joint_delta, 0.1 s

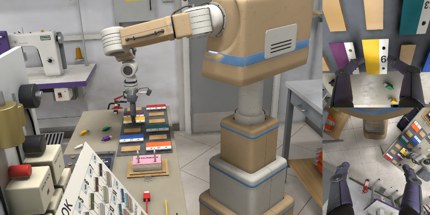R joints 150 -16 -129 51 63 106 -157, 284 30 527, 0 0 -100, 0 100 0, 126, tips 0 -74 146, 0 74 147. L joints 77 51 -103 96 -68 -11 99, 358 363 28, 0 0 -100, -82 58 0, 50, tips 0 34 146, 0 -33 146. Torso joints 613. Base. Camera -804 1058 623, 75 -55 -38, -61 -79 -6

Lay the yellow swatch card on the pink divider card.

R501500500501500500501500 L533546516576453507532485t500482496i500525494 B500500500
